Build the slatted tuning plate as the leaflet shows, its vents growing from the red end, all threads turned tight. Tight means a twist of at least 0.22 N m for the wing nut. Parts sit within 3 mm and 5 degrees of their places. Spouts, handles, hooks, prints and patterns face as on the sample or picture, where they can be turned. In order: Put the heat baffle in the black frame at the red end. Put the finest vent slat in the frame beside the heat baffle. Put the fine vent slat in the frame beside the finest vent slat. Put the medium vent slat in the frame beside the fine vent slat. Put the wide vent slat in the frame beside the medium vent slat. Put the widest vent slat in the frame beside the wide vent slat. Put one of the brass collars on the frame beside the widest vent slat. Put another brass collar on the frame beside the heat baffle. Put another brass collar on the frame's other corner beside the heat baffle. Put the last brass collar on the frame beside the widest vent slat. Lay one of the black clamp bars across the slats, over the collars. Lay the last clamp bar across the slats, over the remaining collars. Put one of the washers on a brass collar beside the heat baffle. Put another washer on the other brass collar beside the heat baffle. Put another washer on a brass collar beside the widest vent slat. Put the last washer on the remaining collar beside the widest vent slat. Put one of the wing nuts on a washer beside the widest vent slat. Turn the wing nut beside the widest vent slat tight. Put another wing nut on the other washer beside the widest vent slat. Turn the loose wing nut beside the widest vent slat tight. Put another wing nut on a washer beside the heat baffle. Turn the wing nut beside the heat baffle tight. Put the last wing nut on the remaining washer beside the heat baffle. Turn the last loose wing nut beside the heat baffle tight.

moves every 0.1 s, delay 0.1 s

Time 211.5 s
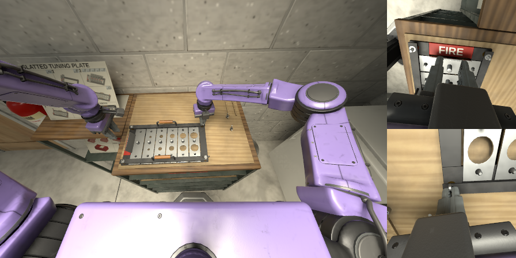C558 R509648353500600500402499482003e576565311 L409630324500600499503501600028e418511271 E500558

hold
R501500500500521499500
R501500500500542499500e494490500
R501500500500559499500
R501500500500563499500e491485499
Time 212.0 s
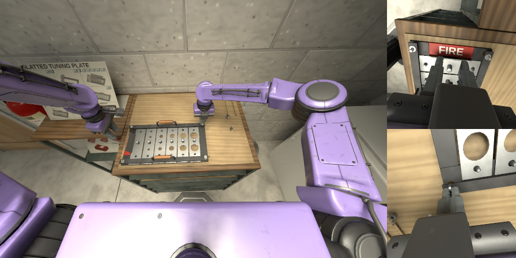C558 R509648354500600500401500512003e575562311 L409630324500600499503501600028e418511272 E500558

R501500500500564500500
R501500500500564500500
R501500500500559500500e490484498
R501500500500554500500
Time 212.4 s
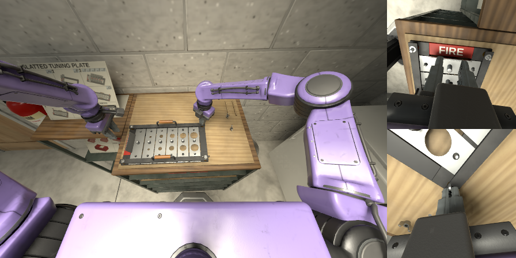C558 R509648354500600500437500578003e571556310 L409630324500600499503501600028e418511271 E500558

R501500500499544500500
R501500500499535500500
R501500500500524500500
R501500500500517500500e498497499
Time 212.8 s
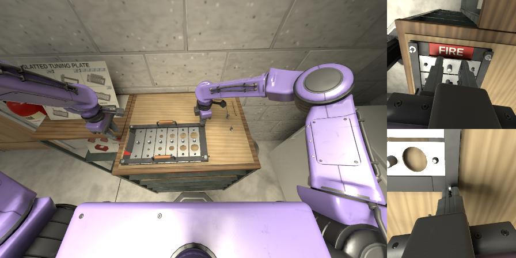C558 R510648353500600499484501599003e568552309 L409630324500600499503501600028e418511271 E500558

hold
hold
R501500500500502500500
hold
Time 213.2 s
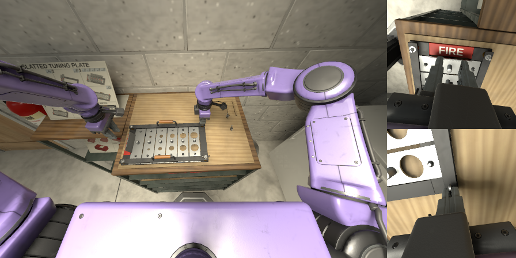C558 R510648353500600500494500600003e568552309 L409630324500600499503501600028e418511271 E500558

hold
R501500500500502500519
R501499500
R500499500500501500500
hold
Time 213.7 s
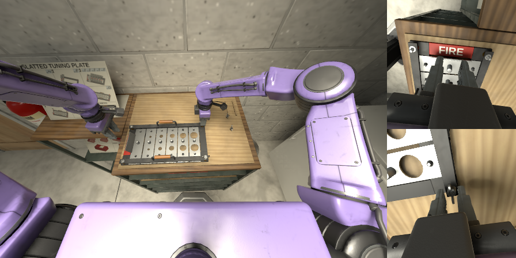C558 R510647353500600500496500600022e568552309 L409630324500600499503501600028e418511271 E500558

R499499500
R500493500
R500485500
R500474499
